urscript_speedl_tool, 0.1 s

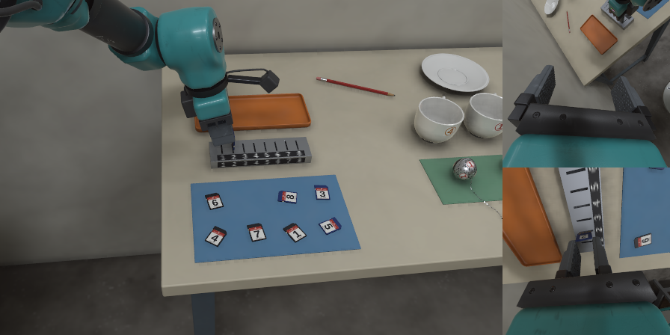R -24 548 615, 23 97 1, 14 -2 -99, 23. L -271 309 797, 81 58 -8, -48 57 -67, 94. Camera 606, 4 72 69, 100 -5 0

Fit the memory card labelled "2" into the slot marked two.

speedl(in_tool([-0.003, 0.005, 0.010, 0.00, 0.00, 0.00]), a=5) # right
rq_move(214) # right
speedl(in_tool([0.000, 0.000, 0.000, 0.00, 0.00, 0.00]), a=5) # left
rq_move(0) # left
